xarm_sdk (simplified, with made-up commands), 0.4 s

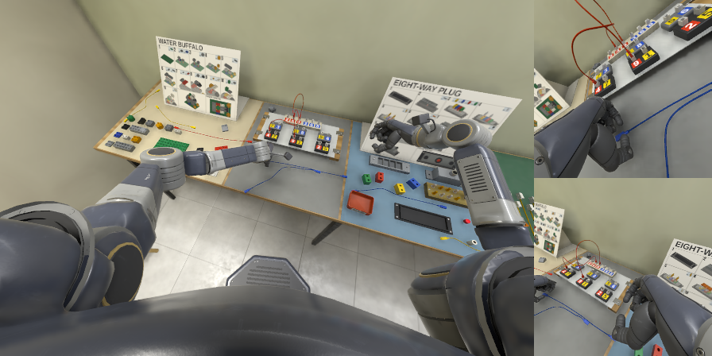R 555 -314 228, 1 50 -87, 100 -1 0, 12, tips 17 28 107, 18 66 108, 6 43 74, -10 40 66, -21 39 60. L 604 47 6, 0 1 -100, -100 6 0, 8, tips 18 -31 106, 18 -64 108, 6 -43 74, -10 -41 66, -21 -39 60. Base. Camera 100 4 730, 49 5 -87, 9 -100 0
right.set_servo_cartesian([554.6, -314.1, 228.4, 179.8, -30.1, 89.7])
right.set_gripper_position(109)
right.move_thumb(17.1, 27.5, 106.5)
right.move_index(17.6, 66.3, 108.0)
right.move_middle(6.1, 43.4, 73.9)
right.move_ring(-10.1, 40.2, 66.1)
right.move_little(-21.4, 39.1, 59.7)
left.set_servo_cartesian([604.3, 46.8, 6.1, 180.0, 0.3, -93.7])
left.set_gripper_position(70)
left.move_thumb(17.7, -30.7, 106.4)
left.move_index(17.6, -63.8, 107.6)
left.move_middle(5.9, -43.3, 74.0)
left.move_ring(-9.7, -40.6, 66.3)
left.move_little(-21.5, -39.2, 59.5)
base.move(0.0, 0.0, 0.0)

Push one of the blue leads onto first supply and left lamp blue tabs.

right.set_servo_cartesian([554.3, -313.7, 228.6, 179.8, -30.1, 89.7])
right.set_gripper_position(111)
right.move_thumb(17.1, 27.8, 106.1)
right.move_index(17.6, 66.1, 107.8)
right.move_middle(6.1, 43.5, 74.1)
right.move_ring(-10.0, 40.4, 66.3)
right.move_little(-21.2, 39.4, 59.0)
left.set_servo_cartesian([604.8, 45.7, -4.6, 180.1, 0.3, -93.6])
left.set_gripper_position(71)
left.move_thumb(17.5, -29.8, 106.3)
left.move_index(17.4, -63.9, 107.6)
left.move_middle(5.9, -43.4, 74.6)
left.move_ring(-10.2, -40.4, 66.2)
left.move_little(-21.4, -39.2, 59.9)
base.move(0.1, 0.1, 0.0)
